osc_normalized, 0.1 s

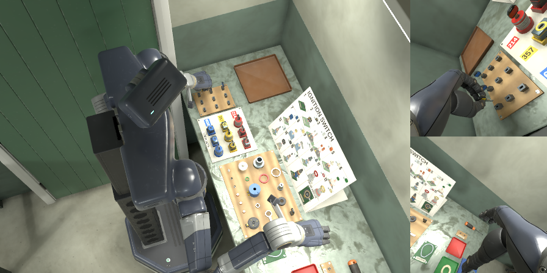R 380 -445 445, 0 0 -100, 100 0 0, 96, tips 15 -12 123, 21 106 124, 4 106 125, -13 107 122, -28 104 102. L 292 369 85, 0 35 -94, -100 -1 -1, 1, tips 15 -39 124, 24 -55 125, 6 -56 125, -9 -41 58, -21 -40 53. Base. Camera 23 -690 1838, 11 42 -90, 96 -29 -2

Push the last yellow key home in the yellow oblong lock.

[0.000, 0.000, 0.000, 0.000, 0.000, 0.000, -1.00, 0.000, 0.000, 0.000, 0.000, 0.000, 0.000, 0.000, 0.000, 0.000, 0.000, 0.000, 0.000, 0.000, 0.000, 0.000, 0.068, -0.121, 0.031, -0.004, -0.009, 0.006, 1.00, 0.000, 0.000, 0.000, 0.000, 0.000, 0.000, 0.000, 0.000, 0.000, 0.000, 0.000, 0.000, 0.000, 0.000, 0.000, 0.000, 0.000, 0.000]
